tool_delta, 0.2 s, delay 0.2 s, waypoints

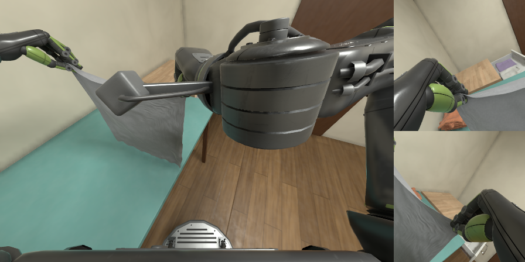R -34 160 263, -28 83 48, -17 -54 82, 0, tips 13 44 124, 22 48 125, 4 48 126, -12 47 122, -28 49 109. L -364 163 406, 33 83 45, -26 54 -80, 0, tips 14 -40 125, 22 -50 126, 5 -51 126, -13 -47 121, -27 -49 110. Base. Head 0 48. Camera 1366, 0 74 67, 100 0 0

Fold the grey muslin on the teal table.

R500500500500501499500t504517493i498489496m501494497r500501500l500501500 L500500499500500501500t503479492i498512495m500505497r500500500l500500500 B500500499 E502501
